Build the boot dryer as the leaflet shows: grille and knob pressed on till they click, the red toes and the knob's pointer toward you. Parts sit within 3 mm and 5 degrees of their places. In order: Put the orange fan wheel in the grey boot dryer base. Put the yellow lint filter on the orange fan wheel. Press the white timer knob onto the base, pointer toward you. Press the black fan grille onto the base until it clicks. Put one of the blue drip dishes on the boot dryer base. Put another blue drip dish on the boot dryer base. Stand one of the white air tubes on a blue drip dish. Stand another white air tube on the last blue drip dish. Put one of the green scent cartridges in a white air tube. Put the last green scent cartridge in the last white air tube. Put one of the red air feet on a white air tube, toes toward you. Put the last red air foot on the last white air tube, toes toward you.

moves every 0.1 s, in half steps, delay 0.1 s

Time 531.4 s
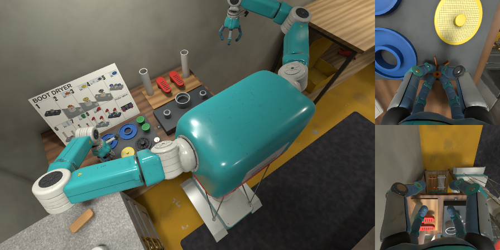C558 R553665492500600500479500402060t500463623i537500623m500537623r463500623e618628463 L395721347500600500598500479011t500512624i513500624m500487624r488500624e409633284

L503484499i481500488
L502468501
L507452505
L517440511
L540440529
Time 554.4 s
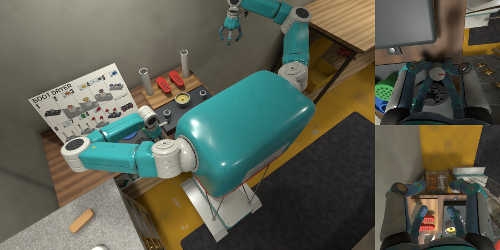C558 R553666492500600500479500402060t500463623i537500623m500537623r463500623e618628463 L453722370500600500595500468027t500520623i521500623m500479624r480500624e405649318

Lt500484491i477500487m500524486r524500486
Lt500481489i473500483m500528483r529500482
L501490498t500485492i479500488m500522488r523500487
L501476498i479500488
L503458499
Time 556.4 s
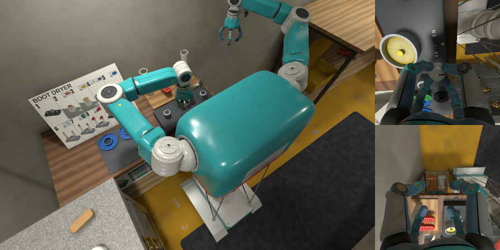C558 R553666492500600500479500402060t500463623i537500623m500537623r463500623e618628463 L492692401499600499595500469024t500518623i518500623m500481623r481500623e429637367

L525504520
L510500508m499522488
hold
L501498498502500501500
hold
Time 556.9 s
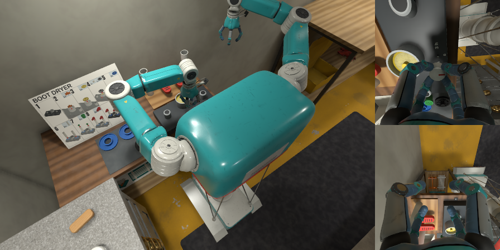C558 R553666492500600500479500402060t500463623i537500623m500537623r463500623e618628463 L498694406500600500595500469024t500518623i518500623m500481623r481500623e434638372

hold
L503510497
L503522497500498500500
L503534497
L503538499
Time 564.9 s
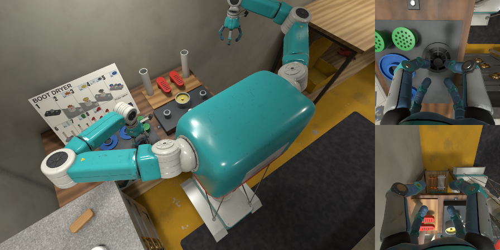C558 R553666492500600500479500402060t500463623i537500623m500537623r463500623e618628463 L435709365500600500598500479040t500527623i527500623m500473623r473500623e405637302

L501542498t500498500i498500500m500502500r502500500
L501542498500498500500t500492497i490500497m500510497r510500496
L501534498t500502501i502500502m500497502r497500502
L501522498499500502500r497500501
L501510496i505500502m500495502
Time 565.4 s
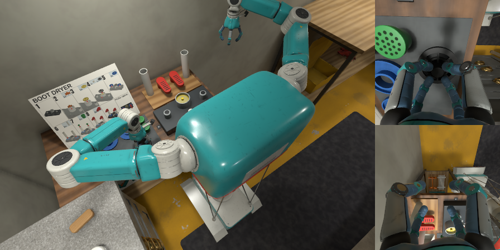C558 R553665492500600500479500402060t500463623i537500623m500537623r463500623e618628463 L435720365500600500598500480029t500521622i521500622m500479622r480500622e404642303

hold
Lt500501500
Lr499500500
L500498500t500495500i495500500m500504500r504500500
Lm500505500
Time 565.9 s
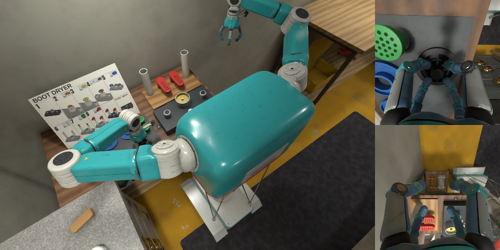C558 R553666492500600500479500402060t500463623i537500623m500537623r463500623e618628463 L435721365500600499598500480036t500524623i525500623m500475623r476500623e404643304

Lt500495500i495500500m500505500
Lt500495500i494500500m500505500r505500500
Lt500495500i494500500m500505500r505500500
Lt500495500i494500500m500505500
Lt500495500i494500500m500506500r505500500
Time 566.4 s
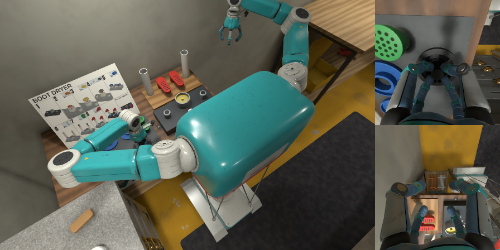C558 R553666492500600500479500402060t500463623i537500623m500537623r463500623e618628463 L435721365500600500598500480021t500517623i517500624m500482624r482500623e404643304

Lt500495498i493500497m500507497r506500498
Lt500486492i480500488m500520488r519500489
Lt500478485i469500477m500531478r530500479
L501496498t500476484i467500475m500533475r532500476
L501482498t500477484m500532476
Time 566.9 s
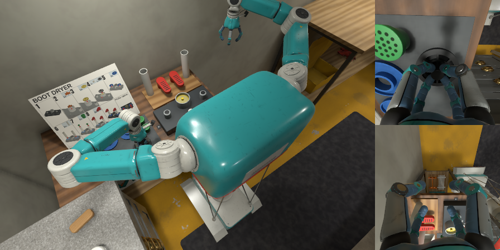C558 R553666492500600500479500402060t500463623i537500623m500537623r463500623e618628463 L435721365500600500598500480017t500515623i515500623m500484623r484500623e404643304

L503466499t500478485i468500476
L504450499r531500478
L505436504
L517424519
L533418533
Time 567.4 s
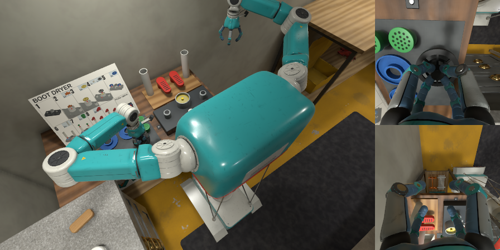C558 R553665492500600500479500402060t500463623i537500623m500537623r463500623e618628463 L435711365499600500598501480017t500514623i515500623m500484623r484500622e404638303

L545426548
L554436557e505488582
L558444563e508488592
L559452566e516490597
L562460569
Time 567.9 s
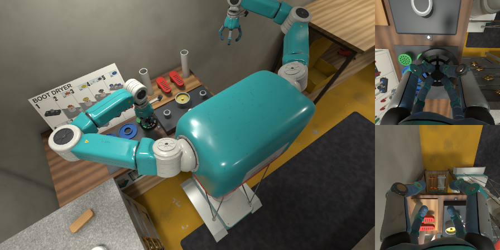C558 R553665492500600500479500402060t500463623i537500623m500537623r463500623e618628463 L449691381500600500598500480017t500514623i514500623m500484623r484500622e405633321

L564466572
L565474572
L567480573
L567486575
L565490574
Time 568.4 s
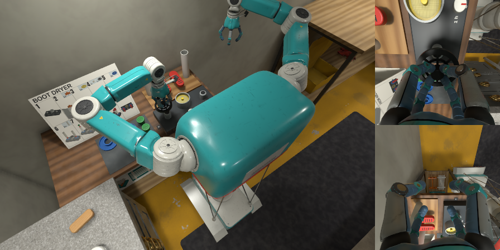C558 R553665492500600500479500402060t500463623i537500623m500537623r463500623e618628463 L467684402500600499598500480017t500514623i514500623m500484623r484500622e414632348

L559494566
L552496557
L541496545
L531496532
L515498516
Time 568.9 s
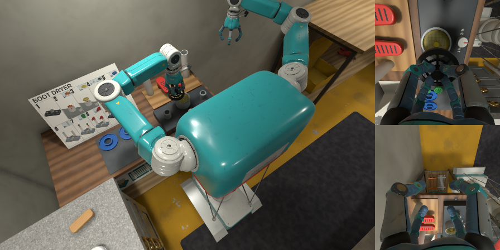C558 R553666492500600500479500402060t500463623i537500623m500537623r463500623e618628463 L481683418500600499598500480017t500514623i514500623m500484623r484500622e429632367

hold
hold
hold
hold
hold
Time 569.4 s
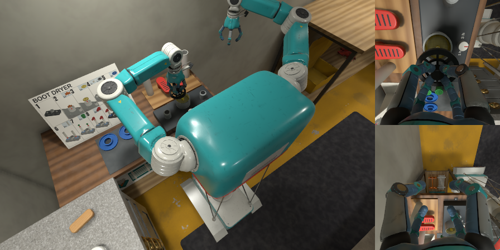C558 R553666492500600500479500402060t500463623i537500623m500537623r463500623e618628463 L482683419500600500598500480017t500514623i514500623m500484623r484500622e431632369

hold
hold
hold
L509508503
L518520509
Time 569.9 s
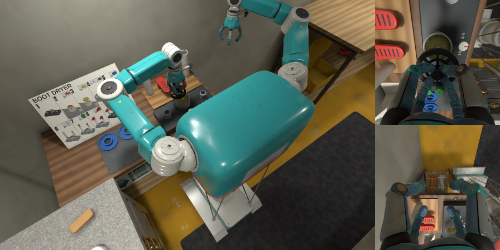C558 R553666492500600500479500402060t500463623i537500623m500537623r463500623e618628463 L482684420500600500598500480017t500514623i514500623m500484623r484500622e431632369

L524532511
L521538512
L514538507
L508532503
L504522499
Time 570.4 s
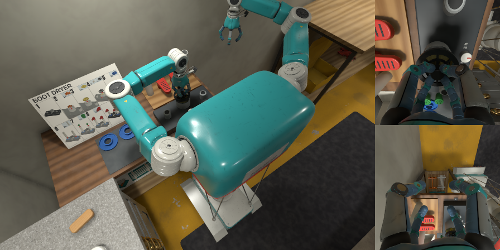C558 R553666492500600500479500402060t500463623i537500623m500537623r463500623e618628463 L487693422500600499598499480017t500514623i514500623m500484623r484500622e435637372

L503514499
hold
hold
hold
L501498498
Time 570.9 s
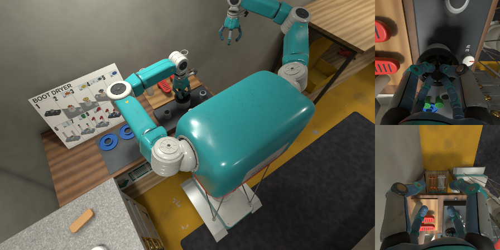C558 R553666492500600500479500402060t500463623i537500623m500537623r463500623e618628463 L487697423500600500598499480017t500514623i515500623m500484623r484500622e435639373

L501500498
L501502498
L503506499
L503508499
L501508498
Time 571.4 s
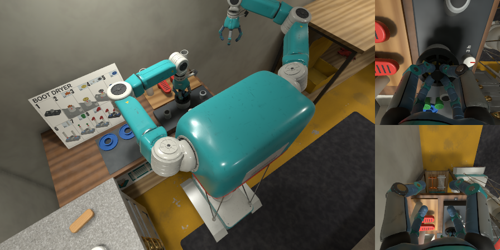C558 R553666492500600500479500402060t500463623i537500623m500537623r463500623e618628463 L487698423500600500598500480017t500514623i515500623m500484623r484500622e435640373

L501508498
L501508498
L501514498499500502500
L501518498
L501522498
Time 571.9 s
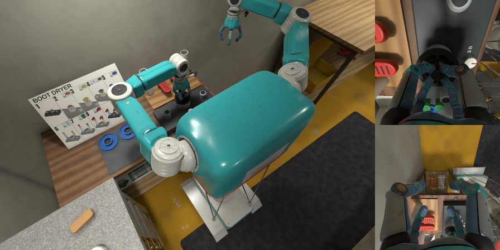C558 R553665492499600500479500402060t500463623i537500623m500537623r463500623e618628463 L487699423500600500598500480016t500514622i514500623m500484622r484500622e435641373

L501526498
L501530498
L500534500
L500498500
hold
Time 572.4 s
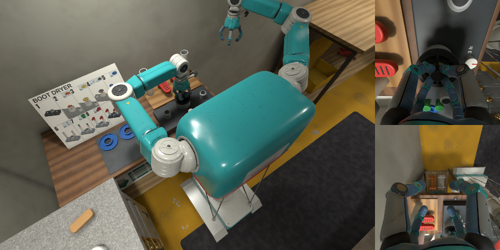C558 R553665492499600500479500402060t500463623i537500623m500537623r463500623e618628463 L487700423500600500598500480016t500514622i514500622m500484622r484500622e436641373

hold
hold
hold
hold
L501496498
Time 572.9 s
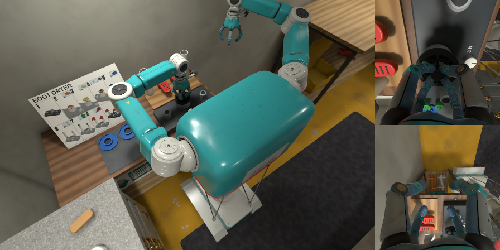C558 R553665492500600500479500402060t500463623i537500623m500537623r463500623e618628463 L487699423500600499598500480017t500514622i514500622m500484622r484500622e436641373

L501492498
hold
L501492498
hold
hold
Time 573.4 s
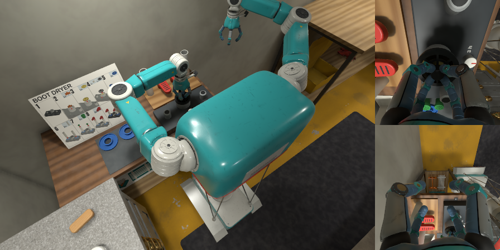C558 R553666492500600500479500402060t500463623i537500623m500537623r463500623e618628463 L487699423500600499598500480017t500514622i514500623m500484622r484500622e435641373

L501496498
hold
hold
hold
hold
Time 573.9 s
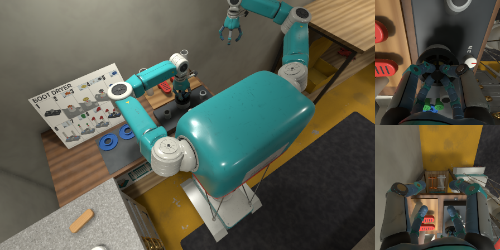C558 R553665492500600500479500402060t500463623i537500623m500537623r463500623e618628463 L487699423500600500598500480017t500514622i514500623m500484622r484500622e435641373

hold
hold
hold
Lt500484491i476500485m500524486r523500486
L501494498t500495498i492500497m500508497r507500497
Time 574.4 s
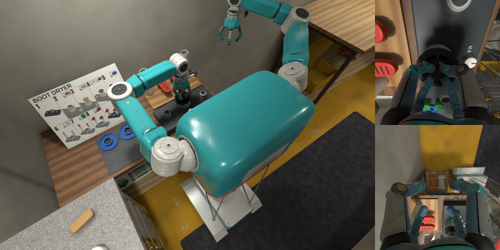C558 R553666492500600500479500402060t500463623i537500623m500537623r463500623e618628463 L487699423500600500598500480017t500514622i514500623m500484622r484500622e435641373

L501492498t500501500i501500500m500499500r499500500
Lt500502500i502500500m500498500r498500500
Lt500503499i503500499m500497499r497500499
Lt500504499i504500499m500496499r496500499
Lt500514500i514500500m500487500r487500500
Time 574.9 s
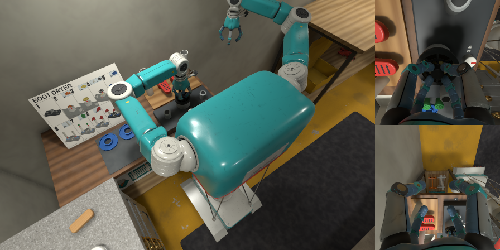C558 R553665492500600500479500402060t500463623i537500623m500537623r463500623e618628463 L487699423500600500598500480023t500518622i517500623m500481623r481500622e435640373

Lt500519501i520500501m500482501r482500501
hold
hold
hold
Lm500498500r498500500
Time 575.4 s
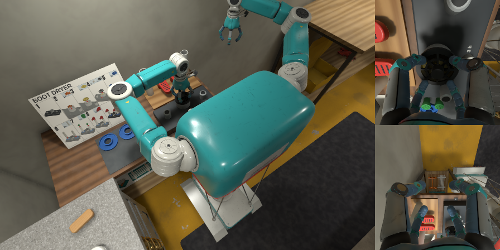C558 R553666492500600500479500402060t500463623i537500623m500537623r463500623e618628463 L487699423500600500598500480059t500537623i537500624m500464623r464500623e435640373

hold
hold
hold
hold
hold
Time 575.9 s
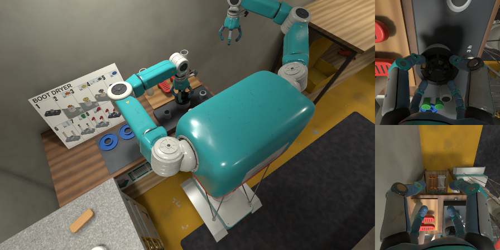C558 R553666492500600500479500402060t500463623i537500623m500537623r463500623e618628463 L487699423500600500598500480061t500537623i538500624m500463623r463500623e435640373

hold
L503492499
L503474499
L497456497
L479446488
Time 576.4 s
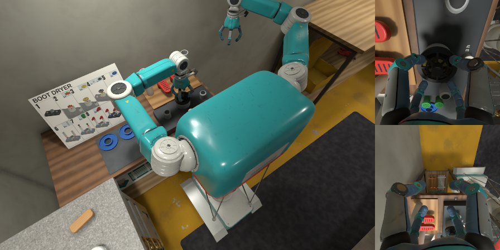C558 R553666492500600500479500402060t500463623i537500623m500537623r463500623e618628463 L487695423500600500598500480061t500537623i538500624m500463623r463500623e436639373

L458446476
L432462463
L414482454501502498500
L407496452
L407504452
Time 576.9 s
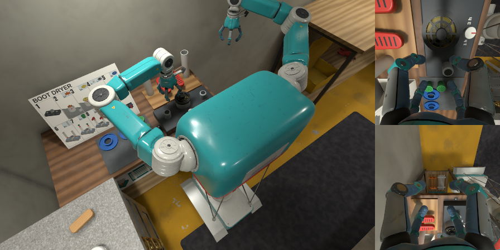C558 R553666492499600500479500402060t500463623i537500623m500537623r463500623e618628463 L473686416500600500598500480061t500537623i538500624m500463623r463500623e424633362

L411512453
L411518453
L411524453
L412530456
L414534456
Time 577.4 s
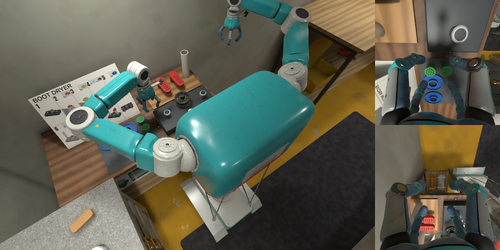C558 R553666492500600500479500402060t500463623i537500623m500537623r463500623e618628463 L447691403500600500598500480061t500537623i538500624m500463623r463500623e410635340

L414536456
L416540457
L417540458501500498500
L427536461
L439532468502500501500
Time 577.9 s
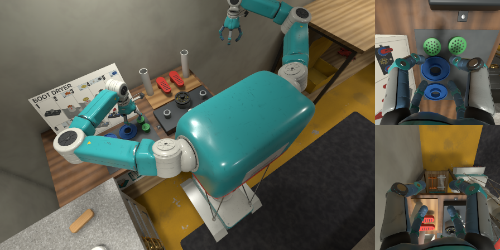C558 R553666492500600500479500402060t500463623i537500623m500537623r463500623e618628463 L421703390501600500598499479061t500537623i538500624m500463623r463500623e405639321

L453526477
L466518482
L483508489
hold
hold
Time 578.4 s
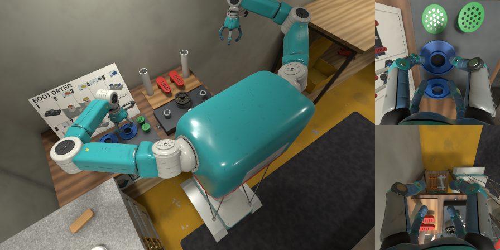C558 R553665492500600500479500402060t500463623i537500623m500537623r463500623e618628463 L411709385500600500598500479061t500537623i538500624m500463623r463500623e404640314

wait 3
L503496499
hold
hold
L503498499
L501510498
L499526497
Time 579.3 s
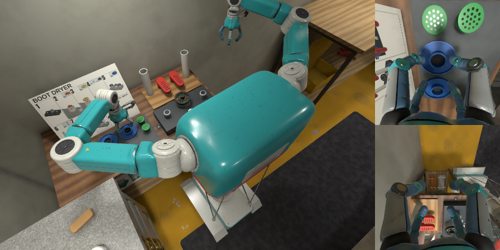C558 R553666492500600500479500402060t500463623i537500623m500537623r463500623e618628463 L411709385500600500598500479061t500537623i538500624m500463623r463500623e404640314

L499538496
L499544496
L499540497500498500500e501514509
L501534498
L501524498
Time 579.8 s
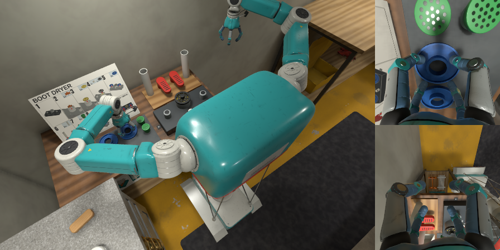C558 R553666492500600500479500402060t500463623i537500623m500537623r463500623e618628463 L411719384500600500598500480061t500537623i538500624m500463623r463500623e404645315

L501516498
L501506498
hold
hold
Lt500496500i495500500m500504500r504500500
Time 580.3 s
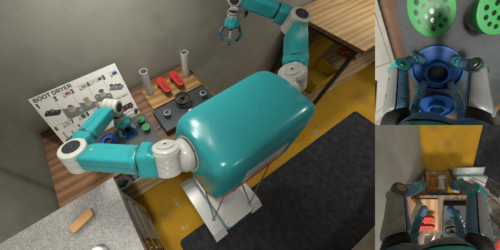C558 R553665492500600500479500402060t500463623i537500623m500537623r463500623e618628463 L411724384500600500598500480061t500537623i538500624m500463623r463500623e405647316

Lt500495500i494500500m500505500r505500500
Lt500495500m500505500
Lt500495500i494500500m500505500r505500500
Lt500495500i494500500m500505500r505500500
Lt500495500i494500500m500505500r505500500
Lt500497500i494500500m500505500r505500500
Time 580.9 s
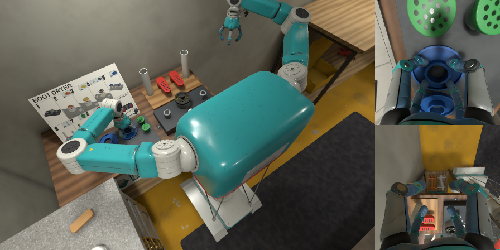C558 R553666492500600500479500402060t500463623i537500623m500537623r463500623e618628463 L411723384500600500598500480049t500531623i531500624m500468623r468500623e405647316

Li497500499m500502500r502500500
Lt500492497i488500495m500511496r510500496
Lt500486494i480500491m500519492r519500492
L501496498t500483493i475500489m500524489r524500490
L501482498
L503464499i477500490
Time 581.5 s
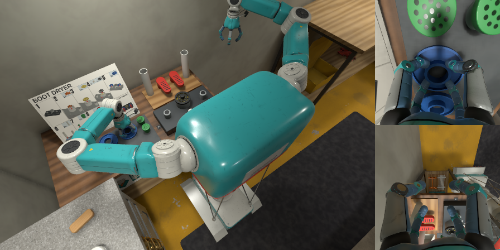C558 R553666492500600500479500402060t500463623i537500623m500537623r463500623e618628463 L411723384500600500598500480043t500528623i527500623m500472623r471500623e405647316

L506446500
L514434503
L536426513
L560424523
L574430531
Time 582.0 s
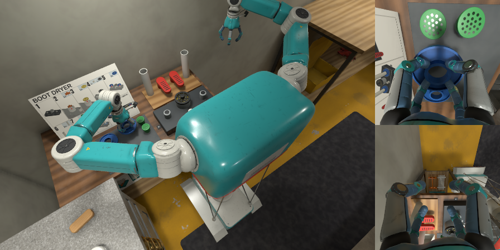C558 R553665492500600500479500402060t500463623i537500623m500537623r463500623e618628463 L415709386500600500598500480042t500528623i527500623m500472623r472500623e404640316

L583438534
L585444535
L587446535
L591452537497500501500
L593460537
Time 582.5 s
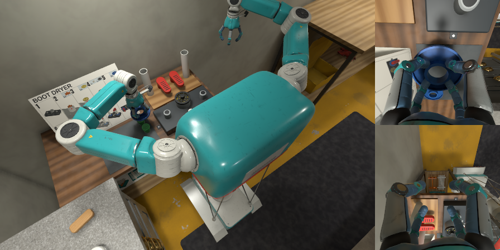C558 R553666492500600500479500402060t500463623i537500623m500537623r463500623e618628463 L437692396500600501598500480042t500528623i527500623m500472623r472500623e407636330

L594468540
L596476541e537488579
L598482541
L600488542
L600494542
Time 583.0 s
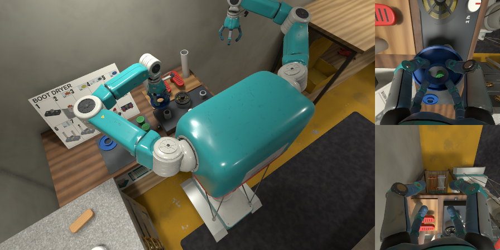C558 R553665492500600500479500402060t500463623i537500623m500537623r463500623e618628463 L463685407500600499598500480042t500528623i527500623m500472623r472500623e417632352

L598498541
L598502541502502501500
L596504541
L586506537
L573506533
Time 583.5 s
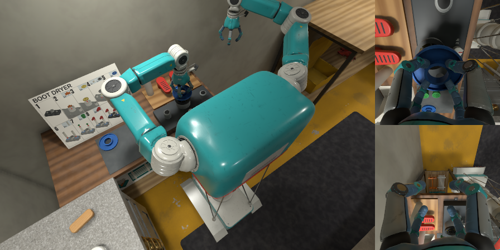C558 R553666492500600500479500402060t500463623i537500623m500537623r463500623e618628463 L490685420500600500598500479042t500528623i527500623m500472623r472500623e436633373

L557504525
L543504515
L524502509
hold
L501496498
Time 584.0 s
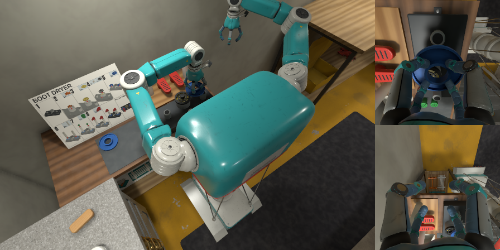C558 R553666492500600500479500402060t500463623i537500623m500537623r463500623e618628463 L504687426500600500598500479042t500528623i527500623m500472623r472500623e448634381

hold
hold
hold
L511504504
L523510513
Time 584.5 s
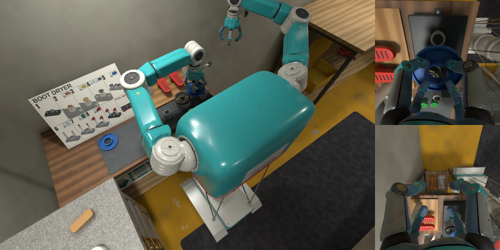C558 R553666492500600500479500402060t500463623i537500623m500537623r463500623e618628463 L505687426500600500598500479042t500528623i527500623m500472623r472500623e448634381

L532514518
L538520520
L534528518
L528534516
L517534511502498501500
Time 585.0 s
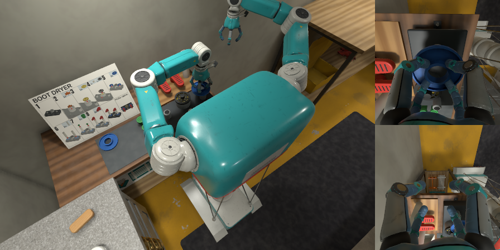C558 R553666492500600500479500402060t500463623i537500623m500537623r463500623e618628463 L513693431500600500598500479042t500528623i527500623m500472623r472500623e457637384

L509528503
L503520499
L501512498
L501504498
hold
